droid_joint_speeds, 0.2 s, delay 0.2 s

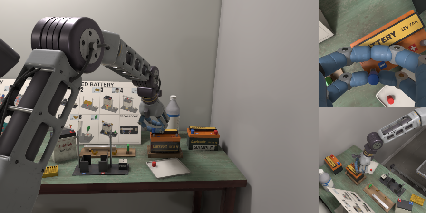R joints -62 32 80 0 41 90, 660 649 113, 21 40 -89, 88 -47 0, 0, tips 18 -8 130, 18 5 130, -18 14 130, -18 -13 130. Torso joints 213. Camera 565 -303 454, 11 96 -25, 99 -10 4

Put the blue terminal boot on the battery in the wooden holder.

[0.00, 0.01, 0.04, 0.00, -0.05, 0.00, 1.00, 0.000, 0.000, 0.000, 0.000, 0.000, 0.000, 0.000, 0.000, 0.000, 0.000, 0.000, 0.000, 0.000]
